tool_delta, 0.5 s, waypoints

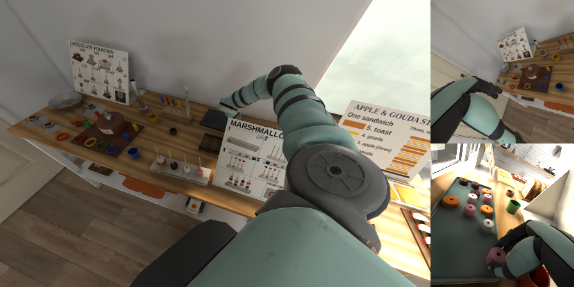R 197 561 528, 21 95 24, 74 1 -67, 19, tips 12 23 104, 18 54 106, 3 55 105. L -344 87 117, 0 100 0, 62 0 -78, 81, tips 13 10 103, 18 -89 104, 3 -90 105. Base. Head -39 47. Camera 606, 5 78 63, 100 -6 0

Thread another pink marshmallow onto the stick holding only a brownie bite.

R469420450510500468484t502505499i500495499m500500501 L499500500500500500500 B500500500
